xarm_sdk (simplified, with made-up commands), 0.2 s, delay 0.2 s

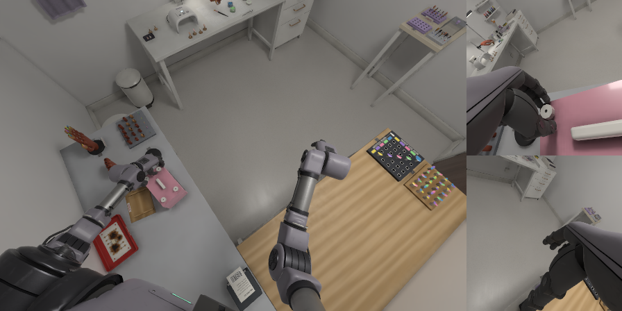R 597 -185 315, 0 0 -100, 100 0 0, 96, tips 15 -12 123, 26 105 124, 5 106 125, -16 106 122, -40 102 103. L 327 488 132, -2 0 -100, -100 9 2, 32, tips 15 -24 125, 23 -71 126, 5 -70 125, -11 -40 66, -27 -38 59. Base. Camera 212 21 1052, 34 14 -93, 38 -93 0
right.set_servo_cartesian([597.1, -184.8, 314.7, -180.0, 0.0, 90.0])
right.set_gripper_position(850)
right.move_thumb(15.0, -12.0, 123.1)
right.move_index(25.9, 105.4, 124.4)
right.move_middle(5.0, 106.3, 125.3)
right.move_ring(-16.1, 106.2, 121.7)
right.move_little(-39.7, 102.0, 103.2)
left.set_servo_cartesian([326.6, 487.9, 131.6, 179.1, -0.4, -95.2])
left.set_gripper_position(282)
left.move_thumb(14.7, -23.5, 124.5)
left.move_index(22.6, -70.8, 125.8)
left.move_middle(5.0, -70.0, 125.2)
left.move_ring(-11.3, -39.7, 65.9)
left.move_little(-27.1, -37.7, 59.2)
base.move(0.0, 0.0, 0.0)

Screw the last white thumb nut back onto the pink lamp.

right.set_servo_cartesian([597.2, -184.7, 314.7, -180.0, 0.0, 90.0])
left.set_servo_cartesian([328.9, 487.1, 132.5, 180.0, 0.1, -61.6])
left.move_thumb(14.7, -23.2, 124.7)
left.move_index(22.6, -71.0, 125.8)
left.move_middle(5.0, -70.6, 124.5)
left.move_ring(-11.5, -39.6, 66.0)
left.move_little(-27.1, -37.7, 59.3)
base.move(0.0, 0.1, 0.0)
